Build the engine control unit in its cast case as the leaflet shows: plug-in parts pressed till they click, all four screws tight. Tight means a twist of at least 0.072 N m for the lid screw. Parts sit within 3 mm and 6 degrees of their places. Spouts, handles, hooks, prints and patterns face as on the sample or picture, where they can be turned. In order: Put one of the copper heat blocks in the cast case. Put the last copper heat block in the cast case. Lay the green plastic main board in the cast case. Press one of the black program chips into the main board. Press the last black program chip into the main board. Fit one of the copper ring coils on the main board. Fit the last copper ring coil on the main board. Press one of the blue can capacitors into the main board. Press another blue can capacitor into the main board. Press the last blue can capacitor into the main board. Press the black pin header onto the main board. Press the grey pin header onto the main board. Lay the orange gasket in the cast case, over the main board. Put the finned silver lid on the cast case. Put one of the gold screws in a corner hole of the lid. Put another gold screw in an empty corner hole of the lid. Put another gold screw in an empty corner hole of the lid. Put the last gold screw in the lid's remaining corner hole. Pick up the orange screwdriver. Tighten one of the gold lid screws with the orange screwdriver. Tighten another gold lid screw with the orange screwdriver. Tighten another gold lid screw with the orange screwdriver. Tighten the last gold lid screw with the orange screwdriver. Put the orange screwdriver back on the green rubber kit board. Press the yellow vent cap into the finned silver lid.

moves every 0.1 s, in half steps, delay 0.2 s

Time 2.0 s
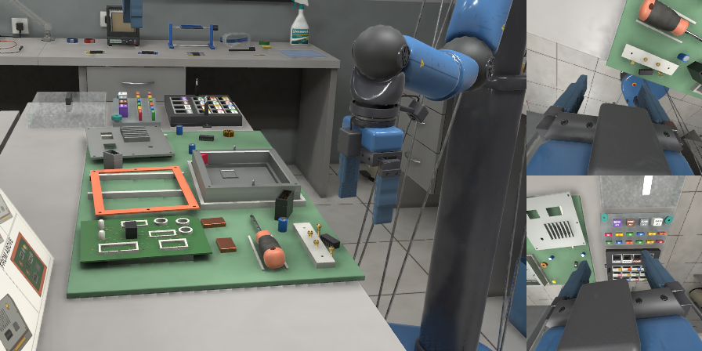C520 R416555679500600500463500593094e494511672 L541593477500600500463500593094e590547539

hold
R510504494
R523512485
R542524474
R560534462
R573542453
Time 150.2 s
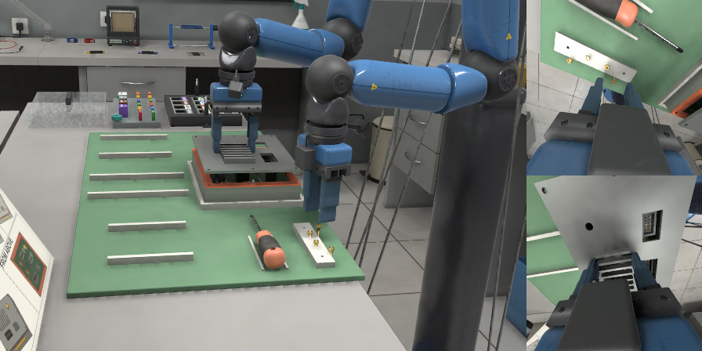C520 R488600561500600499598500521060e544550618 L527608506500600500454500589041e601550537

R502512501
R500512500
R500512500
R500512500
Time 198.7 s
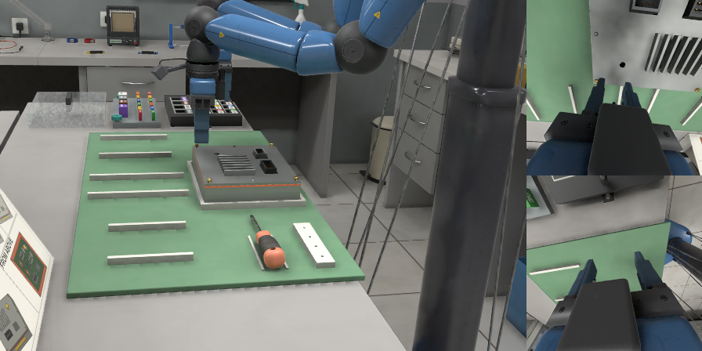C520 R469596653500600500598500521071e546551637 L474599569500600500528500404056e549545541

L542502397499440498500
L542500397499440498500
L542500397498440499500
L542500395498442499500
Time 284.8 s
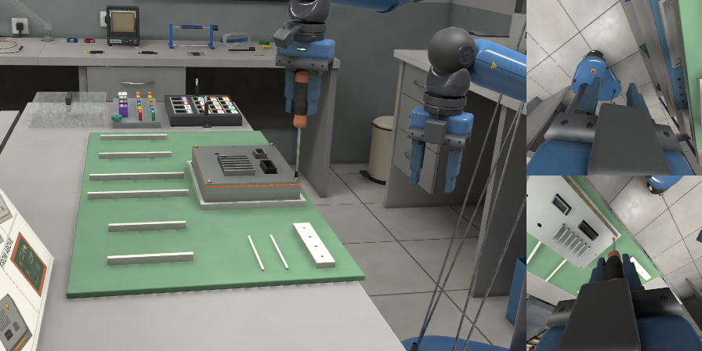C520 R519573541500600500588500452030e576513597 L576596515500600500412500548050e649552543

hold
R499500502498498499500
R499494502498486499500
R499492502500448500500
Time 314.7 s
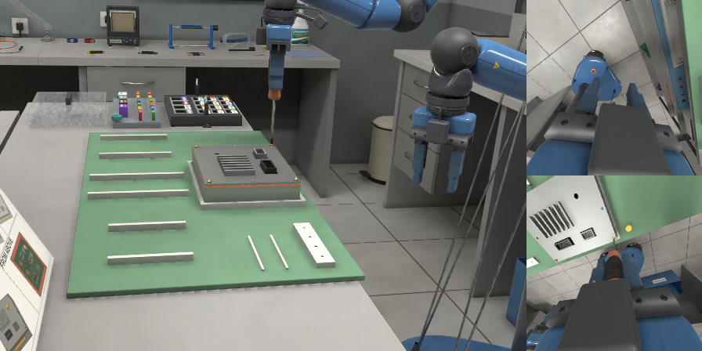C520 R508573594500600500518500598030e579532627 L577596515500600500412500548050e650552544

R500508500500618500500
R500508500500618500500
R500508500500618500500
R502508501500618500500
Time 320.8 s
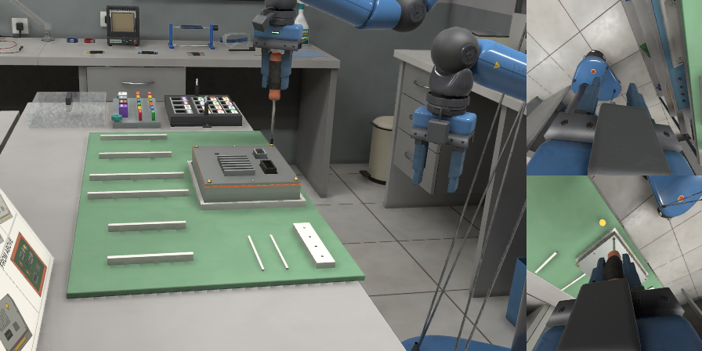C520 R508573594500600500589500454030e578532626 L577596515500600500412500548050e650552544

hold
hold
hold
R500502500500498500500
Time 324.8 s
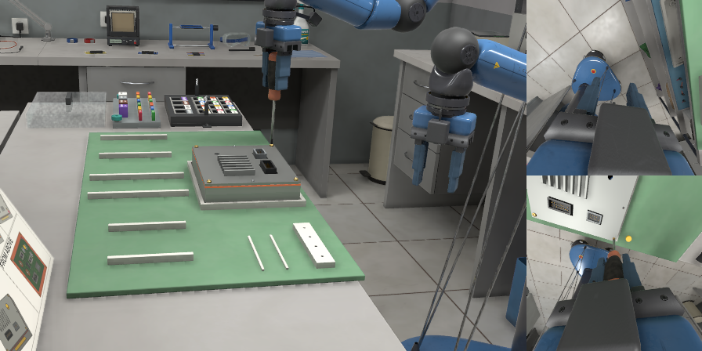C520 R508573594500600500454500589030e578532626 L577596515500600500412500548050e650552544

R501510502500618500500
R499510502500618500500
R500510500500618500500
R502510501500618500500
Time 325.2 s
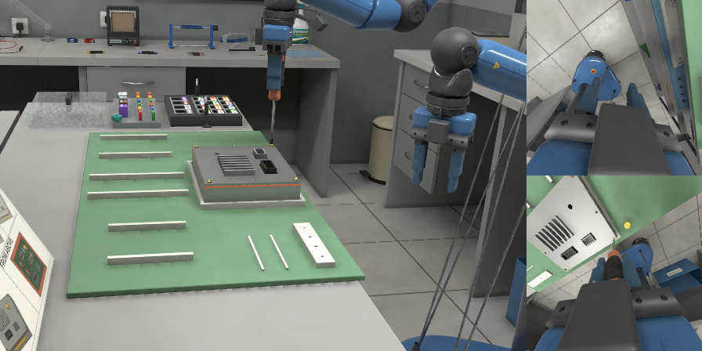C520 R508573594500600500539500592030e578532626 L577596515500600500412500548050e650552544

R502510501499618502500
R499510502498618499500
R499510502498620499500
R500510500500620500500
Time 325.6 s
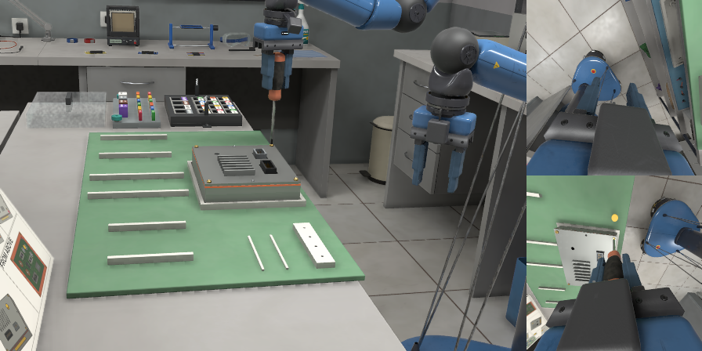C520 R508573594500600500598500518030e579532627 L577596515500600500412500548050e650552544

R500510500500618500500
R500510500500618500500
R500510500500610500500
R500510500500570500500
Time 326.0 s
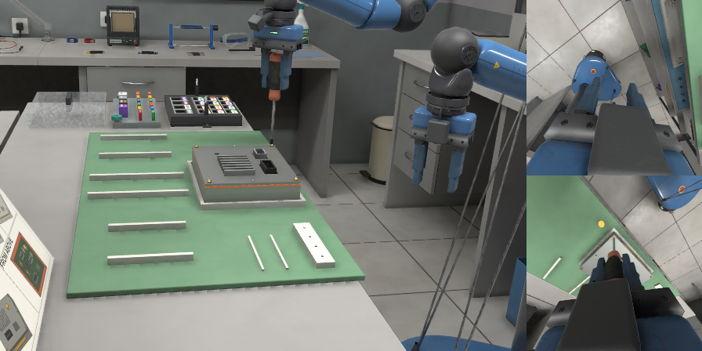C520 R508573594500600500583500444030e578532627 L577596515500600500412500548050e650552544

hold
R500510500500506500500
hold
hold
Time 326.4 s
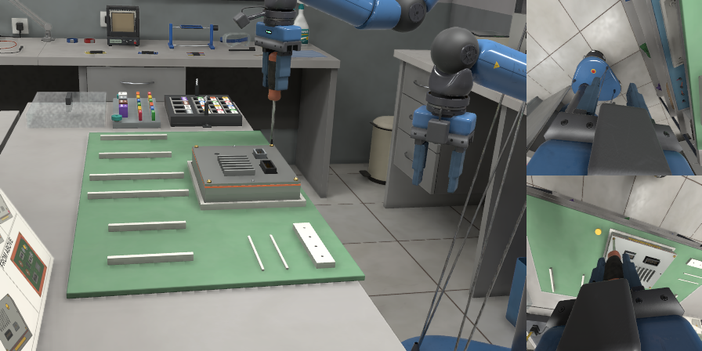C520 R508573594500600500563500422030e578532626 L577596515500600500412500548050e650552544

R500502500500498500500
R500496500500486500500
R499494502500448500500
R499494502500408500500
R500496500500390500500
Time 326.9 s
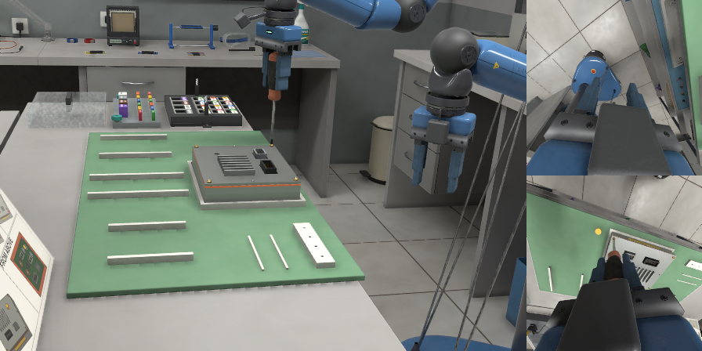C520 R508573594500600500570500429030e579533627 L577596515500600500412500548050e650552544

R502498501500386500500
R502498501500386500500
R500498500500386500500
R500500500500384500500
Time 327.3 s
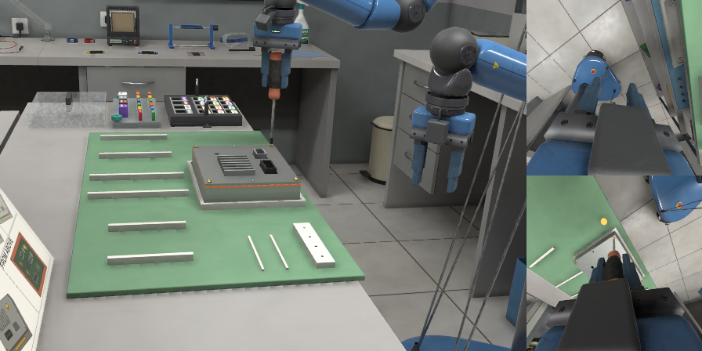C520 R508572594500600500599500514030e579532627 L577596515500600500412500548050e650552544

R500500500500386500500
R500498500500386500500
R500498500500386500500
R500500500500384500500
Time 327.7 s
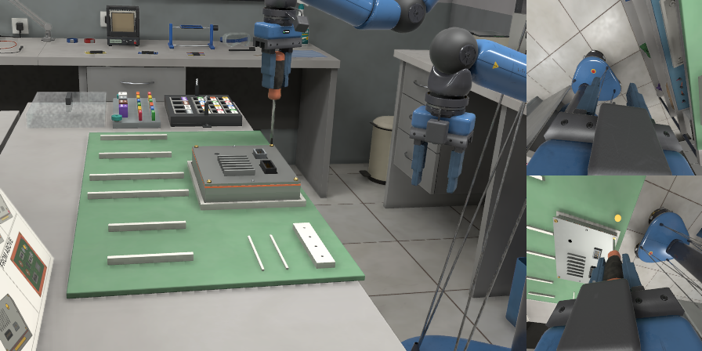C520 R508572594500600500562500579029e579532627 L577596515500600500412500548050e650552544

R500500500502384501500
R500498500502386501500
R501498498500386500500
R501498498500386500500
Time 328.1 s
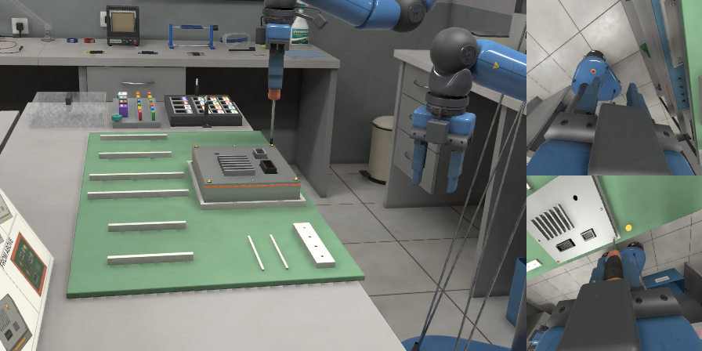C520 R508572594500600500479500598029e579532627 L577596515500600500412500548050e650552544

R502500501500384500500
R502500501502384501500
R502502501500386500500
R500504500500386500500
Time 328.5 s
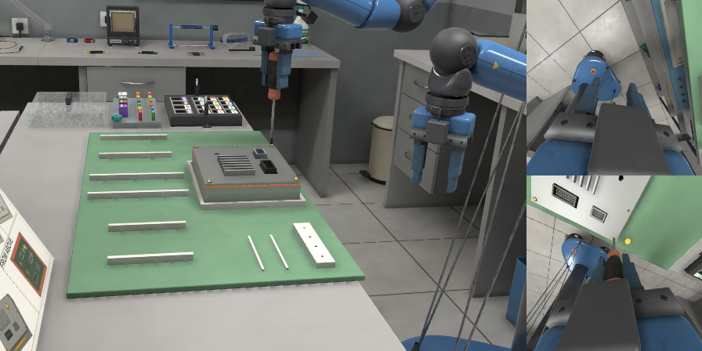C520 R508573594500600500407499536029e579532626 L577596515500600500412500548050e650552544

R500506500500386500500
R500508500500386500500
R500512500500392500500
R500514500500432500500
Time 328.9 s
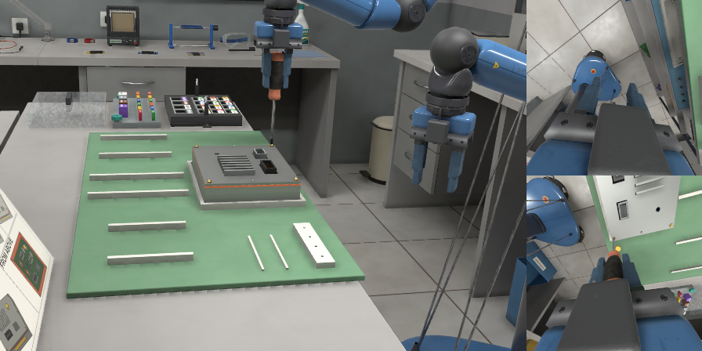C520 R508573594500600500412500453029e578532626 L577596515500600500412500548050e650552544

R500514500500484500500
R500514500500542500500
R500514500500588500500
R499514502498606499500
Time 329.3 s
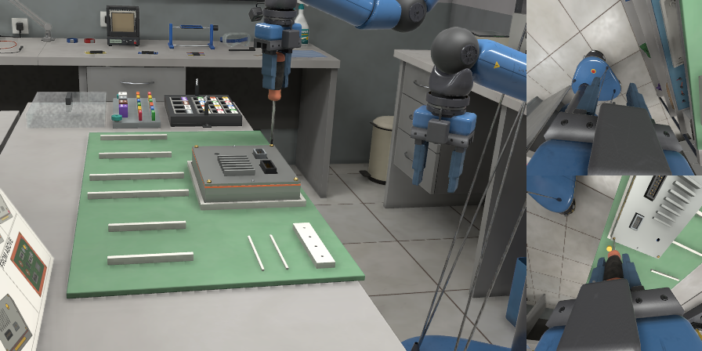C520 R508573594499600500426500433029e578532626 L577596515500600500412500548050e650552544

R499514502498610499500
R500514500500610500500
R500514500500610500500
R499514502500610500500
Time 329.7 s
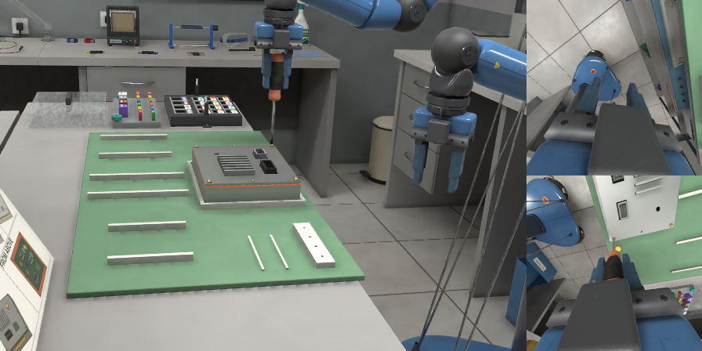C520 R508573594500600500400500504029e578532626 L577596515500600500412500548050e650552544

R499514502498610499500
R499514502498612499500
R500514500500612500500
R500514500500610500500
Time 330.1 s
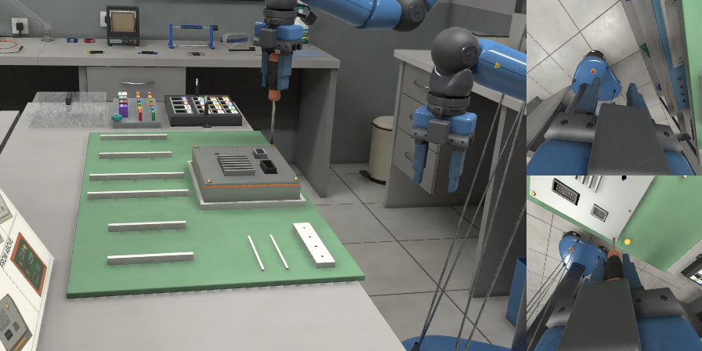C520 R508573594500600500443500582029e578532627 L577596515500600500412500548050e650552544

R500514500500610500500
R499514502498610499500
R499514502498610499500
R499514502498612499500
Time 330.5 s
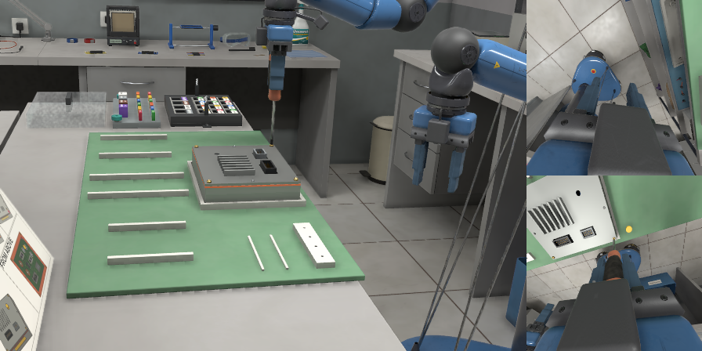C520 R508573594500600501511499599029e578532626 L577596515500600500412500548050e650552544

R502514501500612500500
R502514501500614500500
R500514500500614500500
R500516500498614499500
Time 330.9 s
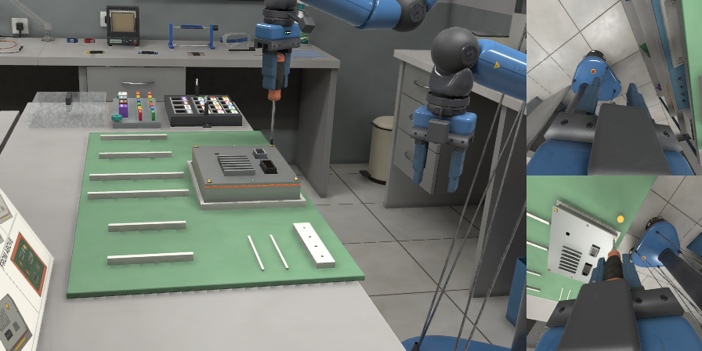C520 R508573594499600500579500561029e579532626 L577596515500600500412500548050e650552544

R500516500498608499500
R499516502498570499500
R501516502500530500500
hold
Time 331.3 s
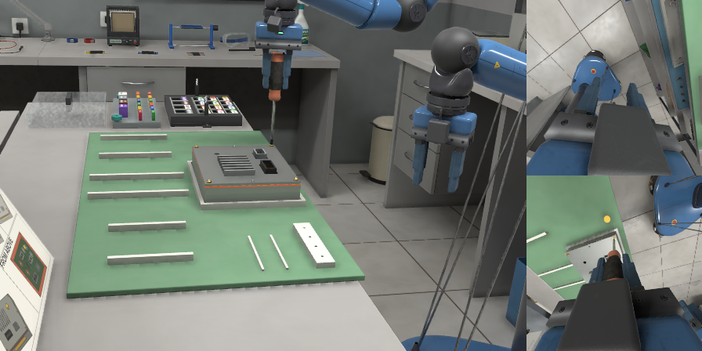C520 R508573594499600500600501491030e578532626 L578596515500600500412500548050e650552544

R501516502501510498500
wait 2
R500512500501502498500
R498508499501498498500
R500502500501496498500
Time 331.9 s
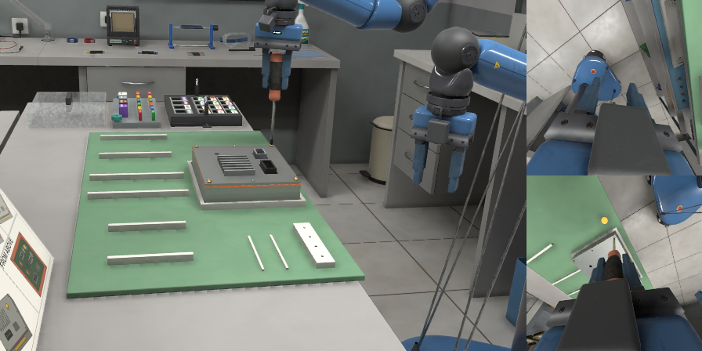C520 R508573594499600500599501487029e579532626 L577596515500600500412500548050e650552544

R500496500500496500500
R500482500500498500500
R502472501
R502478501
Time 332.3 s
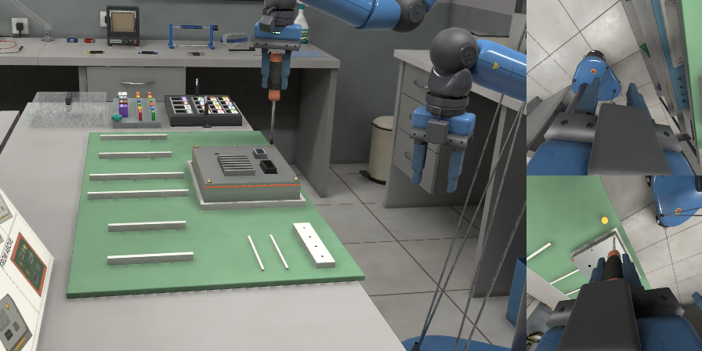C520 R508572594500600500600500491029e578532626 L577596515500600500412500548050e650552544

hold
hold
hold
hold
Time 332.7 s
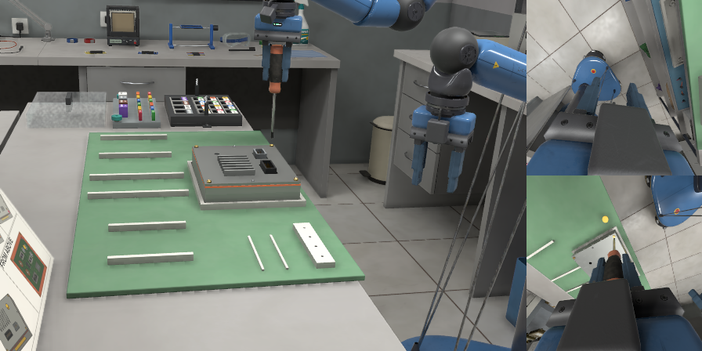C520 R508569594500600500600500490029e578532626 L577596515500600500412500548050e650552544

hold
R506498502490488506500 L490496514502500499500
R512498503478472513500 L476490529
R517502507467458524500 L459484545505500497500
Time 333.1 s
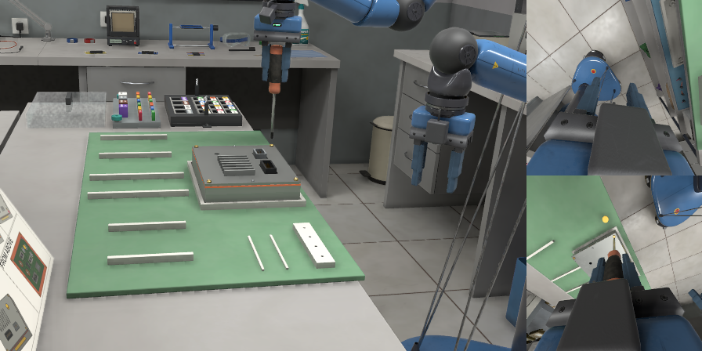C520 R508569593498600498600502494029e579533627 L576596516500600501412500548050e649552544

R520506510460448535500 L447482560509500496500
R523514508457442544500 L438478570512500495500
R522520504458440551500 L435476574512500495500
R519528499462444558500 L433476573510500494500
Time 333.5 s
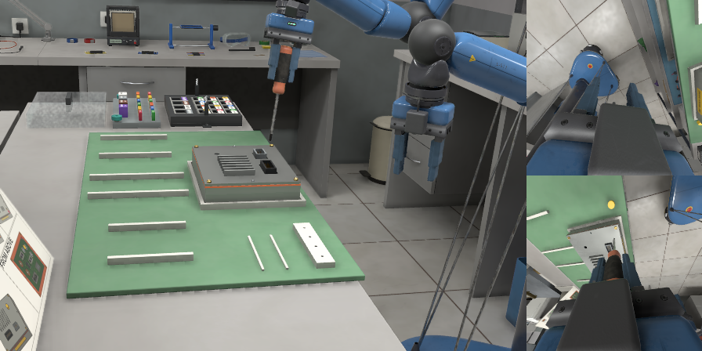C520 R512570595483594470594524523029e595544639 L567593526503600506412500548050e639551542

R518534494464448565500 L433478571510500494500
R515536490470456565500 L438478568512500495500
R511538489473464561500 L441480565512498495500
R507534489479474555500 L439480566509498496500
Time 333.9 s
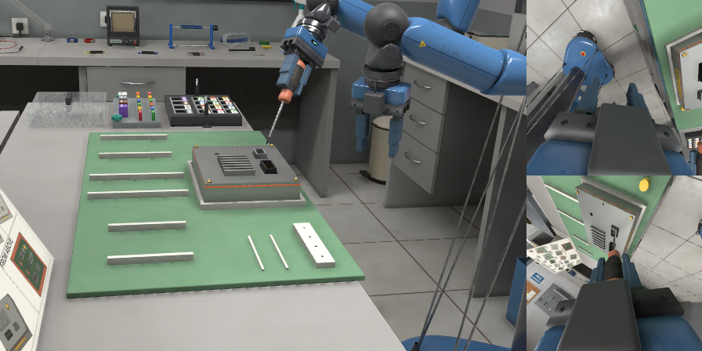C520 R516576594466568435558569542029e615551648 L552588542507599513412500548050e623548542

R505528491484484543500 L436478570509500496500
R502518494491490525500 L433476573512500495500
R501508498497496510500 L433476573512500495500
L433476573512500495500
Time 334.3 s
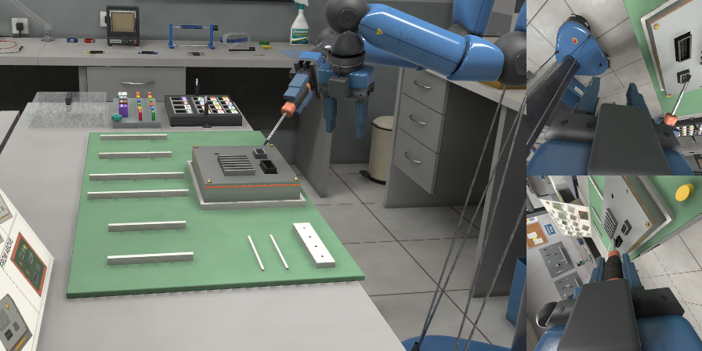C520 R517583592457543421522590538029e621552649 L538583558511597520412500547050e608541546

L433476571512500495500
L436476570511500497500
L439476566509500496500
L451480553507498498500
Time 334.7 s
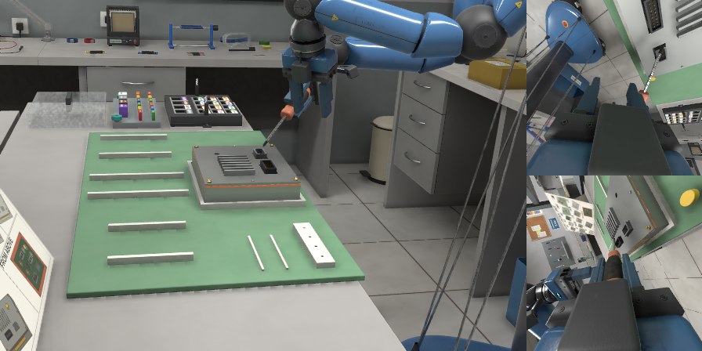C520 R517584592457542420519591538029e621552649 L522578576516594530412500547050e591529551

L465486538506498500500
L482494522504500499500
hold
hold
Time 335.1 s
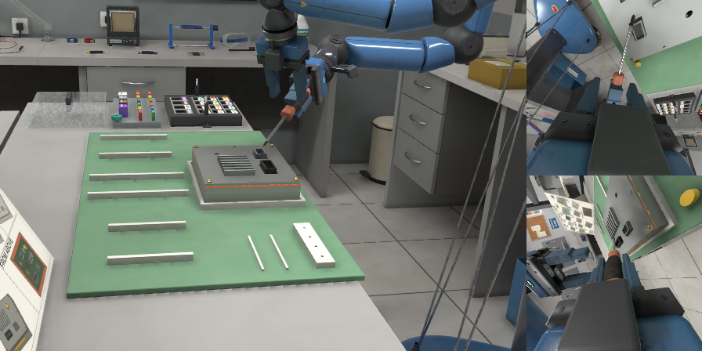C520 R517584592457542420520591538029e621552649 L514575585518592534412500547050e582518554

L501498498
hold
hold
L500500500 B502500500
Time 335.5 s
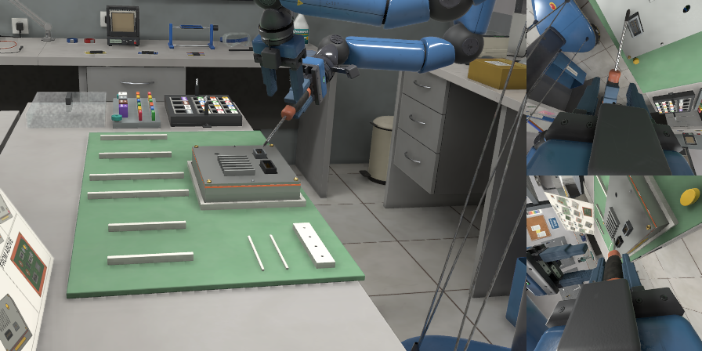C520 R517584592457542420519591538029e621552649 L513574585518592534412500547050e582518554

B506500500
B510500500
B513500500
B516500500
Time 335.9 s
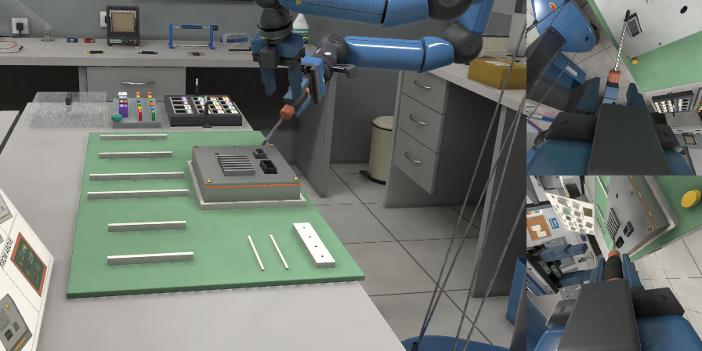C520 R515583592457542420519591538029e619552649 L512574585518592534412500547050e580518554

R498500499 B520500500
B523500500
B525500500
B527500500
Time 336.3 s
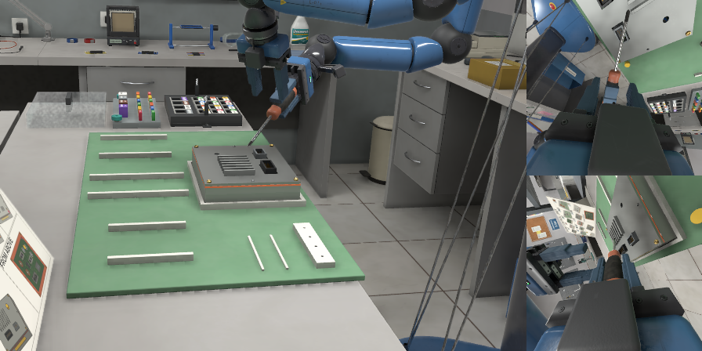C520 R507584590457542420519591538029e611552647 L503574583518592534412500547050e571518552

B529501500
B531501501
B533500501
B534500500
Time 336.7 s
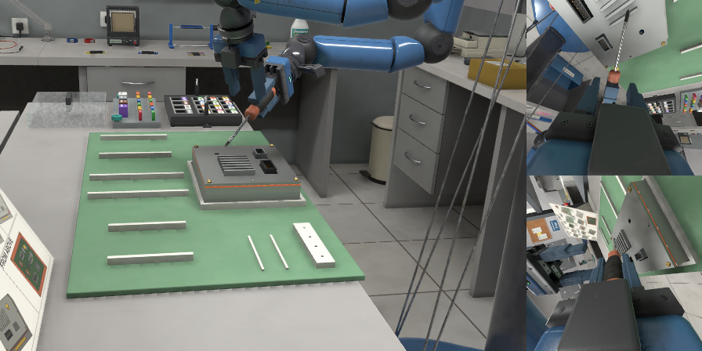C520 R493584586457542420519591538029e598552644 L489574579518592534412500547050e559518549

B534500500
B534500500
B534500500
B533501500
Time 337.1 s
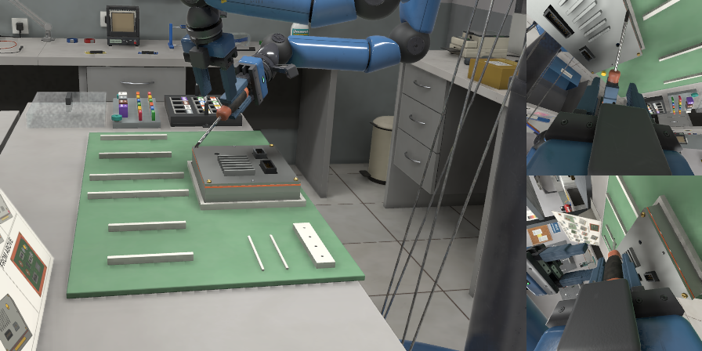C520 R479584583457542420520591538029e584552641 L475575576518592534412500547050e544518546

B532501500
B531500500
B530500500
B528500500
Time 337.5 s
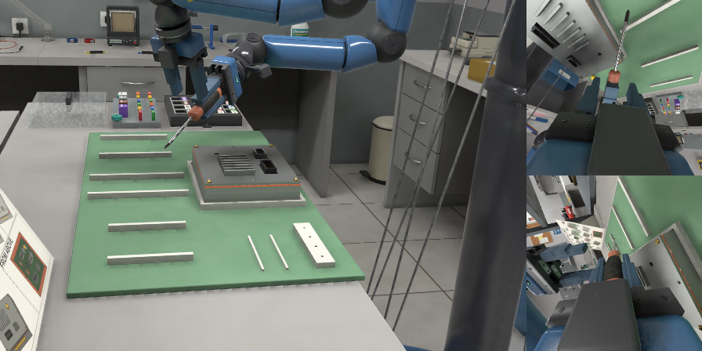C520 R465584580457542420519591538029e570552638 L462575573518592534412500547050e530518543

B526500500
B523500500
B520501500
B516501500
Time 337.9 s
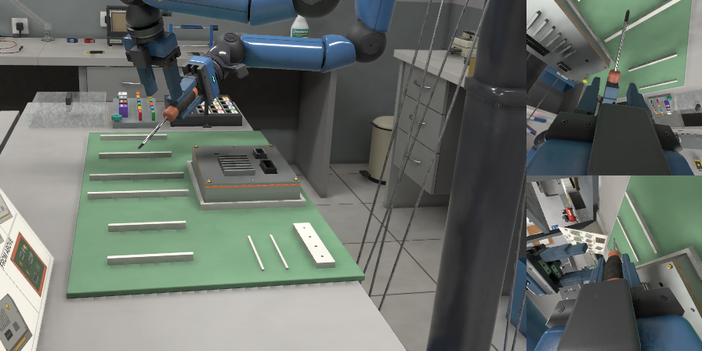C520 R454584578457542420520591538029e558552635 L450575571518592534412500547050e519518540

B513500501
B510500501
B507500500
hold
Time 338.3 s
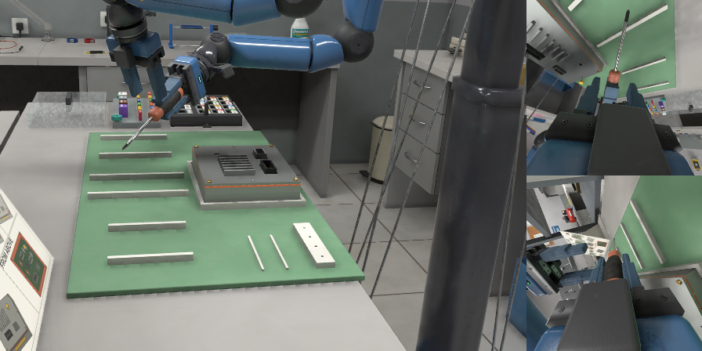C520 R448584576458542420519591538029e552552634 L444575569518592534411500547050e513518539

hold
hold
hold
hold
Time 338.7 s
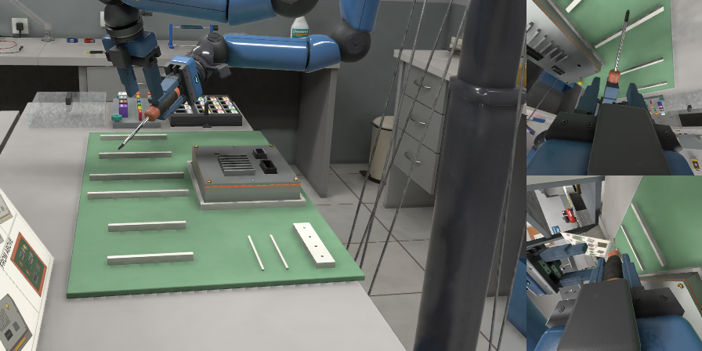C520 R447584576457542420519591538029e551552634 L443575569518592534412500547050e512518539

hold
hold
L503514505
L508530510501502502500
